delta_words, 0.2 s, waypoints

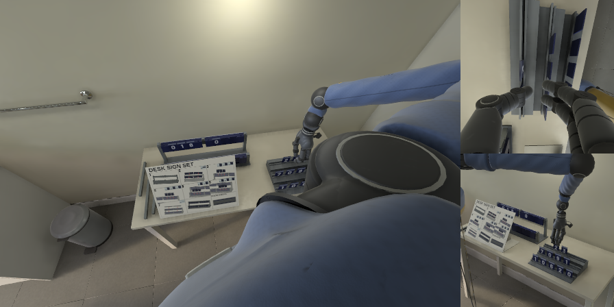R 372 796 596, 1 100 -6, 17 -6 -98, 16, tips 0 -20 176, 15 18 178, -15 18 178. Base. Head -41 52. Camera 951, 0 79 61, 100 0 0

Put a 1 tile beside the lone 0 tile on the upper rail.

R right 50 down 16 near 11 tipaway 0 open 1t500500500i500500500m500500500 B500500500 E501500
